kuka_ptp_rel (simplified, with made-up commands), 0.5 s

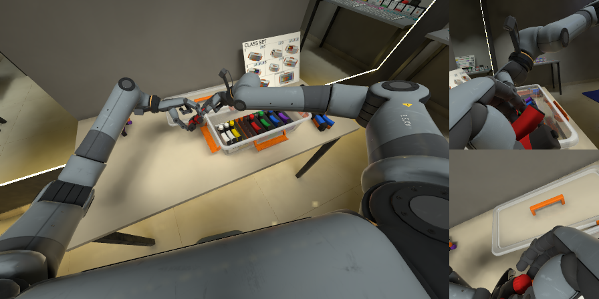R joints 66 60 -78 102 78 -29 96, 635 -36 207, -14 82 -55, 89 -13 -43, 32, tips 17 22 123, 26 71 124, 6 70 124, -13 40 66. L joints 41 30 -24 80 107 -76 -33, 570 18 216, -39 -53 -75, -36 84 -41, 53, tips 16 -10 124, 27 -82 125, 6 -78 125, -13 -42 57. Torso joints 677. Base. Camera 120 -14 660, 55 -11 -83, -20 -98 0

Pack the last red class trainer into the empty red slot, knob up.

R: PTP_REL {A1 -0.72, A2 -2.08, A3 -0.43, A4 -0.61, A5 -3.77, A6 0.31, A7 3.01}
R: GRIP(17.9)
R: SET_thumb({thumb_x 0.0, thumb_y 6.4, thumb_z 0.1})
R: SET_index({index_x -0.6, index_y -6.2, index_z 0.0})
R: SET_middle({middle_x 0.0, middle_y -6.4, middle_z 0.0})
L: GRIP(38.3)
